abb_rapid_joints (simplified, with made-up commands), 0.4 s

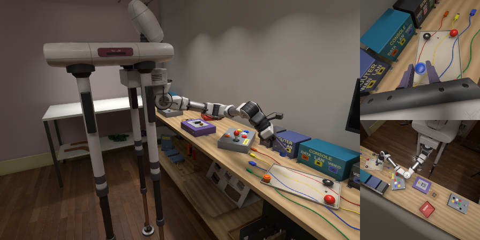R joints 8 72 77 106 141 83 -56, 592 -537 121, 45 -53 -72, -77 -64 0, 31. Torso joints 590. Base. Camera -168 -1051 525, 42 85 -31, 89 -45 -3
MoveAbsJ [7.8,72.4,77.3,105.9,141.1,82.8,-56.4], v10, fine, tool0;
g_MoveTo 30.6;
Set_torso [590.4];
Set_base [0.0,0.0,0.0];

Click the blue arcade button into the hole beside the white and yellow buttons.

MoveAbsJ [-5.0,71.7,76.3,117.4,139.9,90.4,-59.9], v300, fine, tool0;
g_MoveTo 0.1;
Set_base [0.1,0.0,0.0];
